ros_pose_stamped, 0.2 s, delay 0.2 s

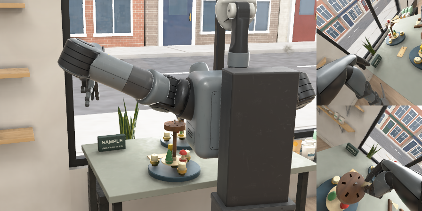R 453 78 235, 3 2 -100, 97 24 3, 0, tips 17 34 124, 24 56 125, 6 45 64, -14 43 56. L 458 439 312, 0 -1 -100, -96 27 0, 96, tips 17 10 123, 29 -103 124, 6 -103 124, -13 -40 66. Base. Camera -1096 447 670, 96 -17 -24, -17 -98 1
right_pose: {position: {x: 0.4527, y: 0.0782, z: 0.2347}, orientation: {x: 0.618, y: 0.786, z: 0.017, w: 0.004}}
right_gripper: {position: 0.0002}
right_thumb: {thumb_x: 0.0165, thumb_y: 0.0337, thumb_z: 0.1237}
right_index: {index_x: 0.0243, index_y: 0.0561, index_z: 0.1252}
right_middle: {middle_x: 0.0056, middle_y: 0.0448, middle_z: 0.0639}
right_ring: {ring_x: -0.0136, ring_y: 0.0432, ring_z: 0.0561}
left_pose: {position: {x: 0.4576, y: 0.4389, z: 0.3119}, orientation: {x: 0.605, y: -0.796, z: 0.002, w: 0.002}}
left_gripper: {position: 0.0960}
left_thumb: {thumb_x: 0.0170, thumb_y: 0.0101, thumb_z: 0.1227}
left_index: {index_x: 0.0288, index_y: -0.1033, index_z: 0.1244}
left_middle: {middle_x: 0.0056, middle_y: -0.1031, middle_z: 0.1244}
left_ring: {ring_x: -0.0131, ring_y: -0.0402, ring_z: 0.0663}
base: {forward: 0.0000, left: 0.0000, turn_left: 0.000}

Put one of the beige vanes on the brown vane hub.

right_pose: {position: {x: 0.4529, y: 0.0786, z: 0.2254}, orientation: {x: 0.618, y: 0.786, z: 0.017, w: 0.005}}
right_gripper: {position: 0.0000}
right_thumb: {thumb_x: 0.0182, thumb_y: 0.0422, thumb_z: 0.1213}
right_index: {index_x: 0.0233, index_y: 0.0470, index_z: 0.1219}
right_middle: {middle_x: 0.0056, middle_y: 0.0448, middle_z: 0.0638}
right_ring: {ring_x: -0.0135, ring_y: 0.0433, ring_z: 0.0560}
left_thumb: {thumb_x: 0.0170, thumb_y: 0.0102, thumb_z: 0.1232}
left_index: {index_x: 0.0292, index_y: -0.1033, index_z: 0.1244}
left_middle: {middle_x: 0.0056, middle_y: -0.1033, middle_z: 0.1244}
left_ring: {ring_x: -0.0134, ring_y: -0.0410, ring_z: 0.0655}
